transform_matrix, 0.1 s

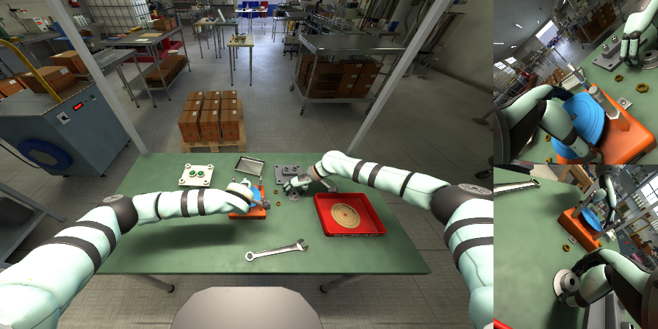R 501 -199 18, 0 0 -100, 9 100 0, 43, tips 13 11 105, 17 67 105, 4 67 105. L 463 -8 55, 9 -12 -99, -100 -1 -9, 81, tips 13 16 100, 18 -95 101, 3 -94 103. Base. Head 0 42. Camera 118 -1 600, 69 0 -73, 0 -100 0
right matrix: -0.996 0.086 -0.005 0.501 0.086 0.996 -0.001 -0.199 0.005 -0.001 -1.000 0.018; gripper: 0.043; thumb: 0.013 0.011 0.105; index: 0.017 0.067 0.105; middle: 0.004 0.067 0.105
left matrix: -0.005 -0.996 0.089 0.463 -0.993 -0.006 -0.118 -0.008 0.118 -0.089 -0.989 0.055; gripper: 0.081; thumb: 0.013 0.016 0.100; index: 0.018 -0.095 0.101; middle: 0.003 -0.094 0.103
base: 0.000 0.000 0.000
head: 0.001 0.733

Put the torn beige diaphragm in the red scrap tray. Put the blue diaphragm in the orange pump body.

right gripper: 0.044
left matrix: -0.005 -0.996 0.088 0.463 -0.993 -0.006 -0.118 -0.007 0.118 -0.088 -0.989 0.056; thumb: 0.012 0.012 0.101; index: 0.017 -0.088 0.104; middle: 0.004 -0.091 0.104
